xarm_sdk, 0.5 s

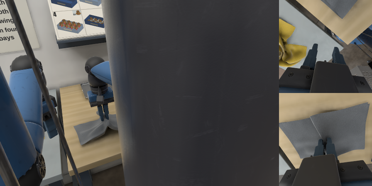R 464 -1 53, 0 0 -100, 1 -100 0, 10. L 386 201 108, 0 0 -100, -87 -50 0, 41. Base. Camera -201 89 500, 83 -32 -47, -38 -92 -5
right.set_servo_cartesian([464.3, -0.5, 52.7, -179.9, -0.2, 0.4])
right.set_gripper_position(93)
left.set_servo_cartesian([386.1, 200.9, 108.3, -179.9, 0.1, -60.2])
left.set_gripper_position(373)
base.move(0.0, 0.0, 0.0)

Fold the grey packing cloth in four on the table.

right.set_servo_cartesian([464.5, -0.6, 95.8, -180.1, 0.0, 0.4])
right.set_gripper_position(57)
left.set_servo_cartesian([386.2, 200.9, 108.2, -179.9, 0.1, -60.2])
base.move(0.0, 0.1, 0.0)
